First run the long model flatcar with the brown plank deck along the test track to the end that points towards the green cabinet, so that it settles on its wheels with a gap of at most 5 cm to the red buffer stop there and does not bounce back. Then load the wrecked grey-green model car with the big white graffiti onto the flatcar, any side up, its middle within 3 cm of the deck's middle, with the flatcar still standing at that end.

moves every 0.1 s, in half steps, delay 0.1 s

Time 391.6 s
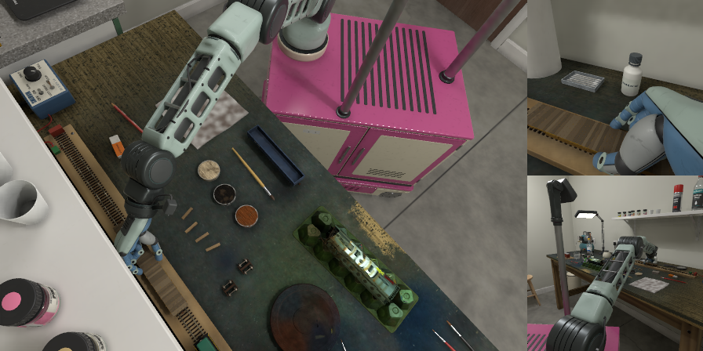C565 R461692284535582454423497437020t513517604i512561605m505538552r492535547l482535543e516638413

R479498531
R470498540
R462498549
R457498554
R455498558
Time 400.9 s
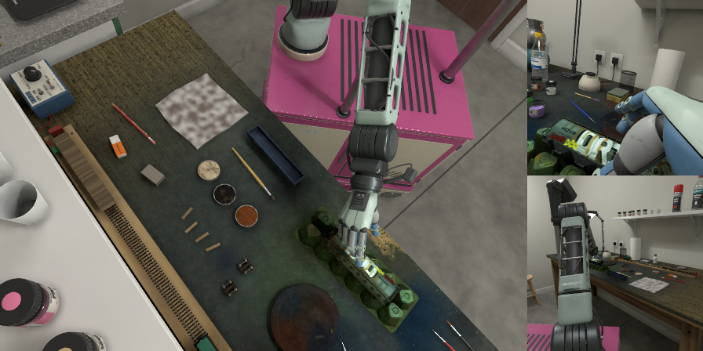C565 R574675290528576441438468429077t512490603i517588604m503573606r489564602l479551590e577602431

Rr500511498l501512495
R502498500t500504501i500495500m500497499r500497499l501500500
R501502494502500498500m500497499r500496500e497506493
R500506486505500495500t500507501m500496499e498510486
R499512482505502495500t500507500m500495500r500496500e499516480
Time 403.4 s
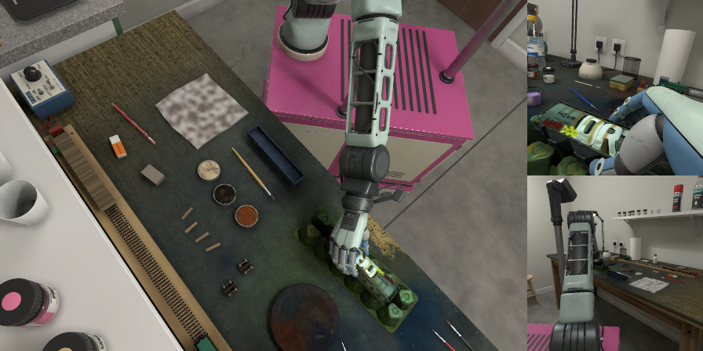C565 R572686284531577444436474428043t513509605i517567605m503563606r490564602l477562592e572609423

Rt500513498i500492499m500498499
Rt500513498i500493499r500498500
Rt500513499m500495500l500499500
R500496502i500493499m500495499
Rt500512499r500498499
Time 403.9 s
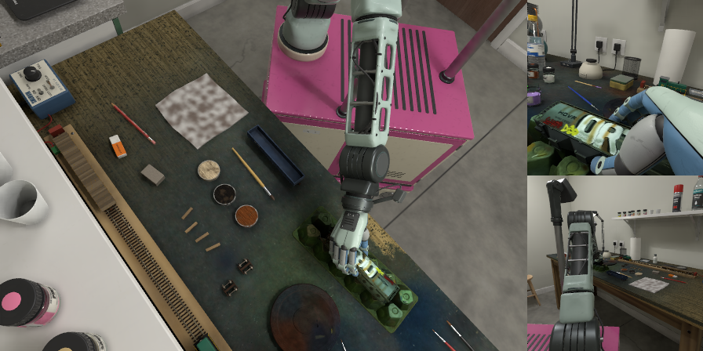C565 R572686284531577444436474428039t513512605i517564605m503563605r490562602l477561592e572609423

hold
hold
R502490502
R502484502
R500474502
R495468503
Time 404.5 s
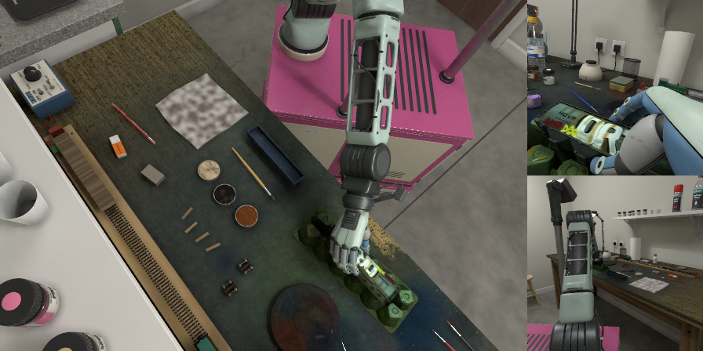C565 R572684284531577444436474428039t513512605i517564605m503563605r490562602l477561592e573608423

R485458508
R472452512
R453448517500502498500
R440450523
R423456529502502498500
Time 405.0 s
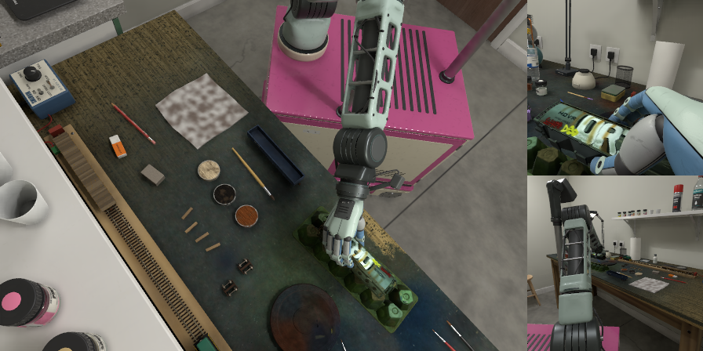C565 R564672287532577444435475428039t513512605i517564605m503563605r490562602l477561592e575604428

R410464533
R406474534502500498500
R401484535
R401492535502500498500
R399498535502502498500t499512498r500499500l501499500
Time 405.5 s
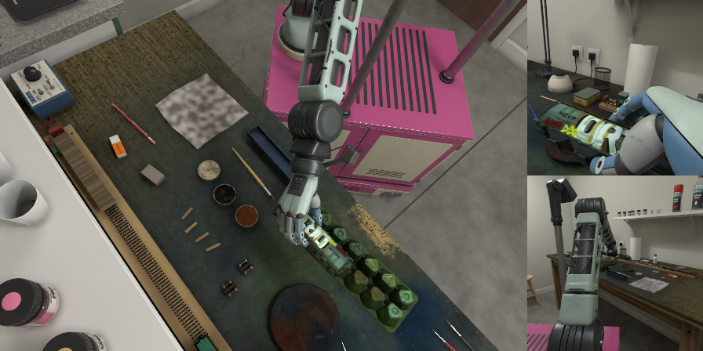C565 R539666296532577445434477428039t513512605i517564605m503563605r490562602l477561592e559598436

R399500535502502498500
R399500535502502498500
R399502535502500498500
R399502535502500498500
R397502537503502496500e444506522
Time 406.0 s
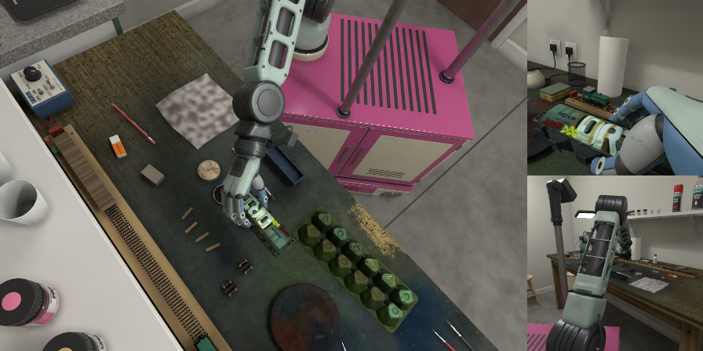C565 R512667305533578447433480429039t512512604i517564605m503563605r489562602l477561592e538597443

R399500535e451506519
R399502535e453508517
R399502535502502498500e455510515
R399502535e458512512
R399502535502502498500
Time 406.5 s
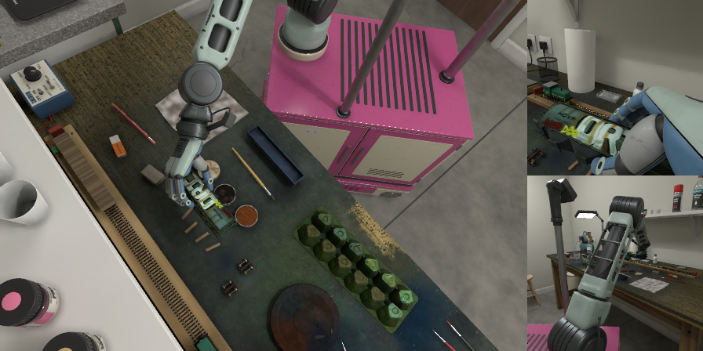C565 R484668315534578448432483429039t512512604i517564605m503563605r489562602l477561592e524600449

R399502537
R399500535502500498500
R399500535502502498500
R402502533502502498500
R399502535502502498500
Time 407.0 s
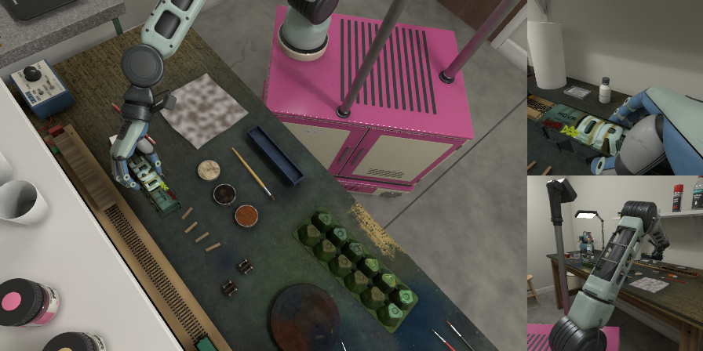C565 R456669324535579449430485430039t512512604i517564605m503563605r489562602l477561592e513604451

R404504534t501512498
R406508534500502498500
R412514531
R421520528500502498500
R429524527502502498500e463536492
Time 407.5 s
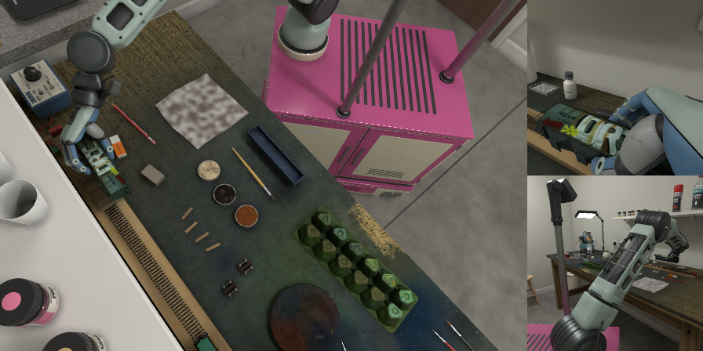C565 R431673333536579449429487430039t513512604i517564605m503563605r489562602l477561592e501612451

R444526522e469532491
R457528516e472530496
R470526512
R483520507500500500500
R493514503
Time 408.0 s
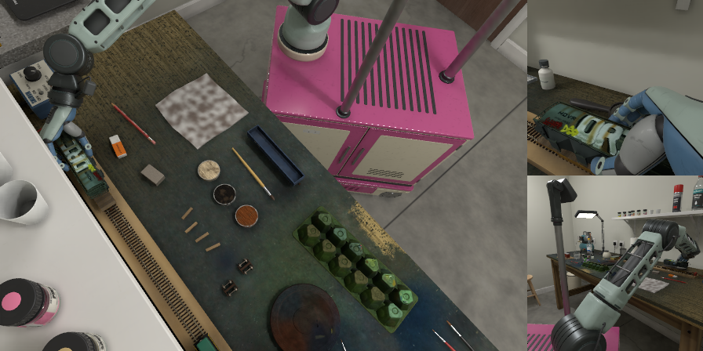C565 R418681338536579450429489431039t513512604i517564605m503563605r489562602l477561592e492620451

R500512502
hold
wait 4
R502496500
hold
hold
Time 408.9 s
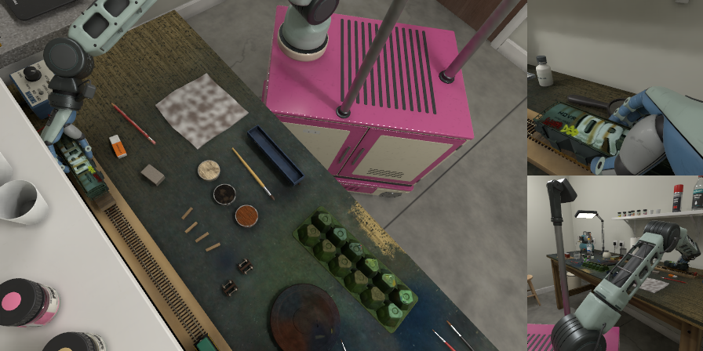C565 R417683338536579450429489431039t513512604i517564605m503563605r489562602l477561592e491622451

Rt500512499l499500500
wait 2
R502498500
R502502500l501498500
R502504500
R502504500
R502504500
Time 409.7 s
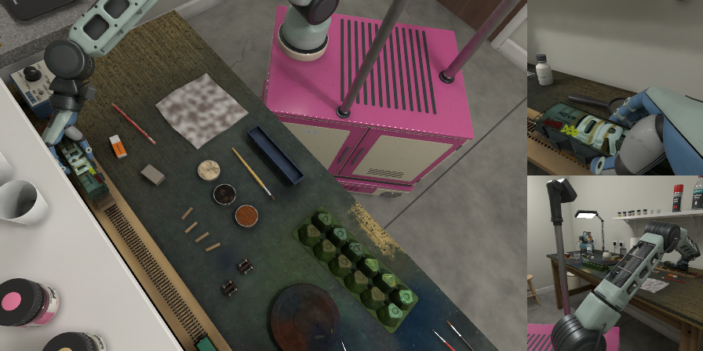C565 R418684338536579450429489431039t513512604i517564605m503563605r489562602l477561592e490622450

R502502500
R500502502
R502502502
R502504502
R502502500
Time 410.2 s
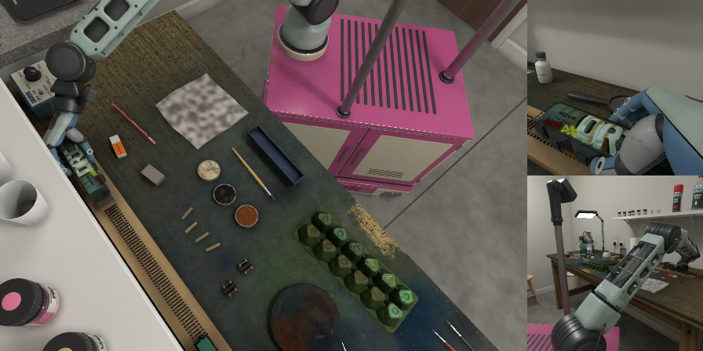C565 R418686338536579450429489431039t513512604i517564605m503563605r489562602l477561592e490623450

R500502500
R502502500
R502496502
hold
R502496500
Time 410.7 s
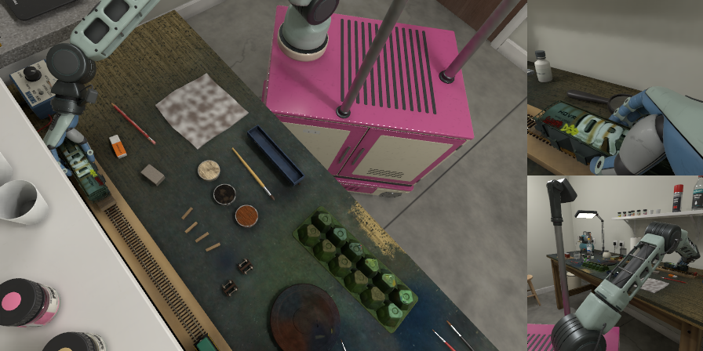C565 R417686338536579450429489431039t513512604i517564605m503563605r489562602l477561592e490623450

hold
Rt498512498
hold
Rt498511499i500494500m501497500
Rt498508500i500496500m501498500
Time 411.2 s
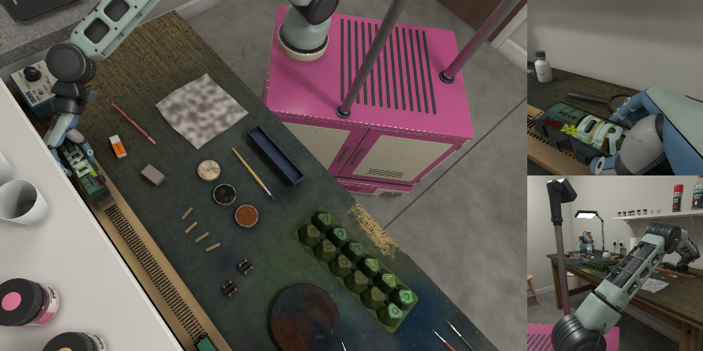C565 R417686338536579450429489431039t513512604i517564605m503563605r489562602l477561592e490623450

Rt498506500i500497500
Rt498505500l500500499
Rt499505500i500498500m500498500r501500500
Rt500502500i500499500m500499500r501500500l500499500
Rt501500500i500501500m500501500r500501500l500500501
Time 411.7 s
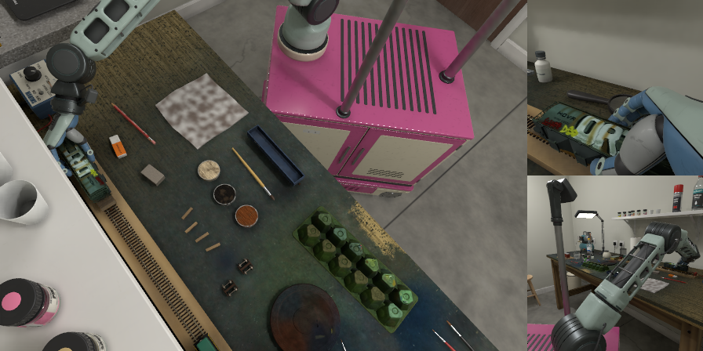C565 R417686338536579450429489431041t512510605i517564605m504563606r490562602l477561591e490623450

Rt500499500i500502500m500502500r499502500
Rt500497500i500503500m500503500r499503500l500503500
Rt500496500i500504500m500504500r500504500l500505500
Rt500491500i500510500m500511500r500512500l500514499
Rt500492500i500511500m500512500r500514500l500514499
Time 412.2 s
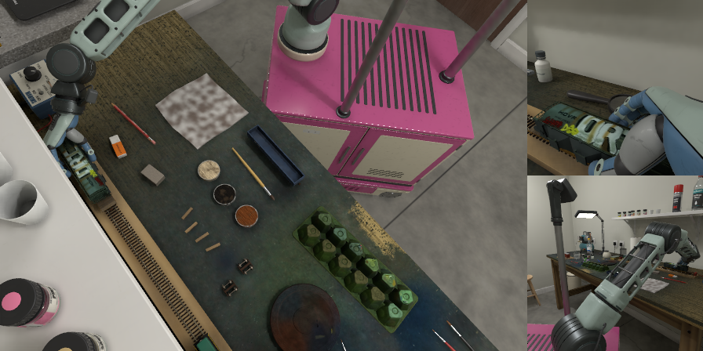C565 R417686338536579450429489431048t513507605i517568606m504567606r489566602l477565592e490623450

Rr500511500
hold
Rt500498500i500503500m499503500r500503500l500504498
R502492502t500492499i500509499m499509499r500508500l500507497
R502484502
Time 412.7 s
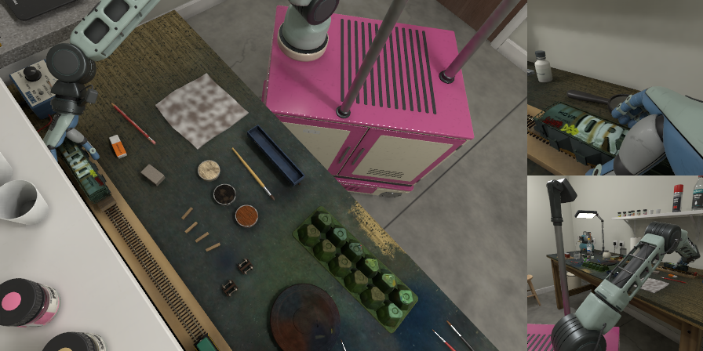C565 R417686338536579450429489431066t513500605i518578606m504578606r489579602l477578591e490623450

R502472502i500506500r500506500l500506497
R499464504m500502500l499504498
R505456509498500502500
R514452516498502502500
R527448524495502505500
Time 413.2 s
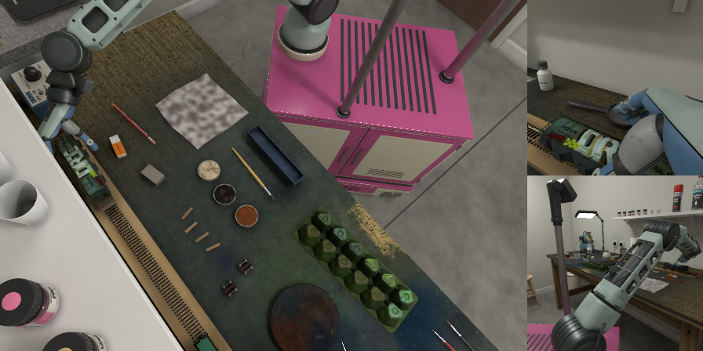C565 R418678339536579449429488431081t513493604i518587605m503587605r489587602l476585587e492621451

R538448532493502507500
R552452542491504509500
R565456552488506512500
R572460558488506514500
R574462558488506514500e536444593
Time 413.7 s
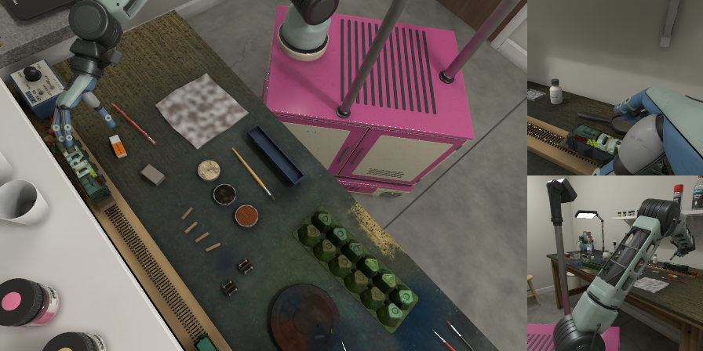C565 R430666349527577441427476436081t513492604i518586605m503586605r489587602l476586587e500605466

R569466551490504513500e532458584
R560474544492502511500e524470570
R545480533493502507500
R535484524495502505500
R522490514
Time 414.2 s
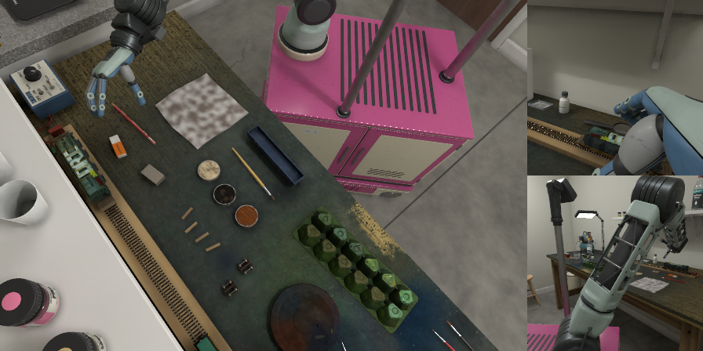C565 R445659360517573434428464441081t513492604i518586605m503586605r489587602l476586587e508595487

R509494505498500502500
hold
hold
hold
hold
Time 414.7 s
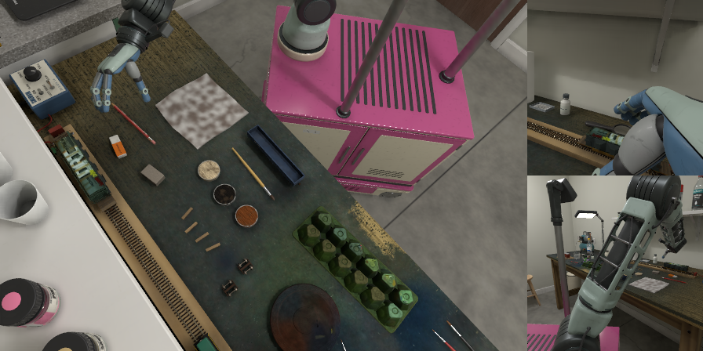C565 R447658362516573433428462442081t513492604i518586605m503586605r489587602l476586587e511593488

hold
hold
hold
hold
hold
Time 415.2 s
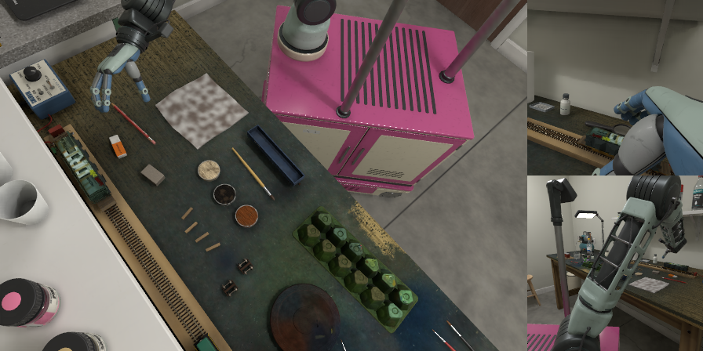C565 R447658362516573433428462442081t513492604i518586605m503586605r489587602l476586587e511593488

done
